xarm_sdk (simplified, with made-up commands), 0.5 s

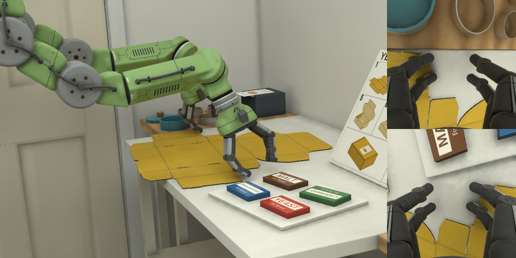R 602 -255 30, 33 -25 -91, -94 0 -34, 55, tips 18 -35 146, 18 36 147, -18 33 147, -18 -36 147. L 658 245 30, 34 25 -91, 94 0 35, 55, tips 18 36 147, 18 -35 146, -18 -33 147, -18 35 146. Base. Camera 10 -1593 467, 30 92 -23, 94 -33 -7
right.set_servo_cartesian([602.4, -254.8, 30.4, -159.3, -13.8, -95.1])
right.set_gripper_position(372)
right.move_thumb(18.4, -35.3, 146.4)
right.move_index(18.4, 35.8, 146.8)
right.move_middle(-18.4, 33.1, 146.7)
right.move_ring(-18.4, -35.9, 146.8)
left.set_servo_cartesian([658.3, 245.1, 30.4, 159.0, -13.7, 95.3])
left.set_gripper_position(369)
left.move_thumb(18.4, 35.6, 146.8)
left.move_index(18.4, -35.1, 146.4)
left.move_middle(-18.4, -32.6, 146.8)
left.move_ring(-18.4, 35.1, 146.4)
base.move(0.0, 0.0, 0.0)

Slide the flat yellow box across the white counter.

right.set_servo_cartesian([600.5, -247.6, 27.2, -159.4, -13.9, -95.2])
right.set_gripper_position(373)
right.move_thumb(18.4, -35.7, 146.4)
right.move_index(18.4, 36.2, 147.0)
right.move_middle(-18.4, 42.2, 147.7)
right.move_ring(-18.4, -36.2, 147.0)
left.set_servo_cartesian([599.3, 256.2, 27.1, 159.4, -13.9, 95.2])
left.set_gripper_position(370)
left.move_thumb(18.4, 35.6, 147.2)
left.move_index(18.4, -35.4, 146.5)
left.move_middle(-18.4, -45.7, 147.7)
left.move_ring(-18.4, 35.4, 146.5)
base.move(-0.2, 0.0, 0.0)
